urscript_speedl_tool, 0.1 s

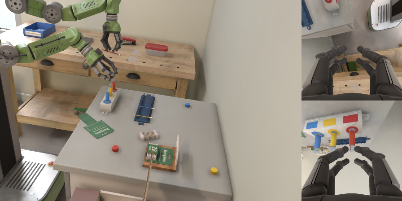R -128 558 1182, 78 58 -24, 29 1 96, 13, tips 18 -15 146, 18 14 146, -18 14 146, -18 -15 147. L -158 502 1401, 6 99 -15, -93 11 35, 25, tips 18 21 147, 18 -20 147, -18 -20 147, -18 20 147. Base. Camera 679, 6 50 87, 99 -11 0

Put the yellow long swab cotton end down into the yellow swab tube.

speedl(in_tool([-0.131, -0.084, -0.013, 0.00, 0.13, -0.87]), a=5) # right
rq_move(227) # right
set_thumb([0.000, 0.000, 0.000]) # right
set_index([0.000, 0.000, 0.000]) # right
set_middle([0.000, 0.000, 0.000]) # right
set_ring([0.000, 0.000, 0.000]) # right
speedl(in_tool([0.000, 0.000, 0.000, 0.00, 0.00, 0.00]), a=5) # left
rq_move(203) # left
set_thumb([0.000, 0.000, 0.000]) # left
set_index([0.000, 0.000, 0.000]) # left
set_middle([0.000, 0.000, 0.000]) # left
set_ring([0.000, 0.000, 0.000]) # left
set_base([0.000, 0.000, 0.00])
